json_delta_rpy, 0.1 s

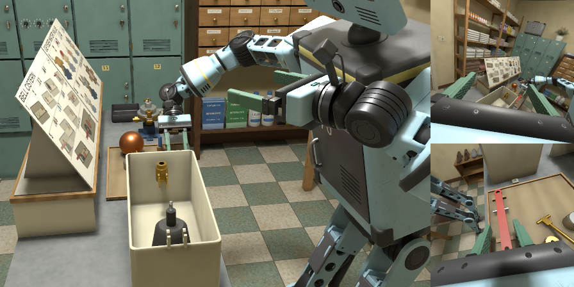R 386 -468 66, 7 77 -64, 100 -10 -1, 45. L 398 228 534, 51 -86 -7, -86 -51 4, 110. Base. Camera 685 921 798, -27 -86 -44, -96 28 3

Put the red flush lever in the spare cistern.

{"right": {"position": {"x": 0.5, "y": 7.3, "z": -5.0}, "rotation": {"roll": -0.2, "pitch": -0.5, "yaw": 0.0}}}
